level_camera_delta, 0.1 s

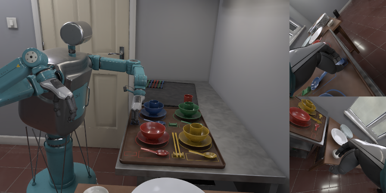R -277 351 748, 0 100 0, 87 0 -49, 48, tips 15 15 124, 21 78 126, 4 78 125. L -33 535 1096, 0 100 0, 4 0 100, 14, tips 15 -34 124, 21 -62 125, 4 -63 125. Base. Camera 553, 1 34 94, 100 -3 0

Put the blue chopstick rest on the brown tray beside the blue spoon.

R500500500500500500501t500500500m500500500 L500500500500500500486t500499500i500501500m500501500
